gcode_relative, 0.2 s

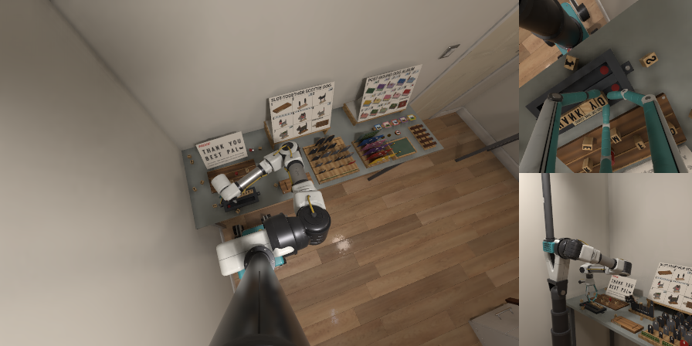R 333 77 37, 0 0 -100, 89 46 0, 19, tips 0 -18 199, 9 5 198, -15 11 199. Base. Camera 30 -22 1144, 34 -11 -93, -31 -95 0

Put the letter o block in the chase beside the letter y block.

G91 G1 X0.1 Y-2.9 Z-3.3 A0.0 B0.0 C0.0 S4.0
M100 (middle) -0.3 -1.4 0.0
